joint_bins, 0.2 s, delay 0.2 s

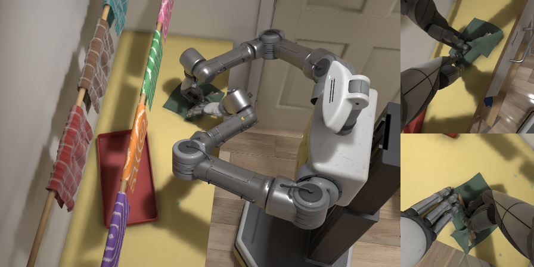R joints 36 46 -38 112 61 -105 50, 532 -254 801, -62 -4 -79, 78 6 -62, 0, tips 19 51 131, 26 62 136, 6 57 134, -11 55 132. L joints 84 7 -99 108 48 -87 102, 455 -156 789, -8 27 -96, -93 33 17, 39, tips 30 -105 101, 28 -155 104, 5 -165 110, -19 -156 105. Torso joints 676. Base. Camera 265 745 2441, 13 -46 -88, -96 -27 0

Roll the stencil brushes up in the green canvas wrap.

128 128 128 128 128 128 128 1 128 128 128 128 128 128 128 128 128 128 128 128 127 128 128 128 127 128 129 96 128 128 128 128 128 128 128 128 128 128 128 128 128 128 128 128
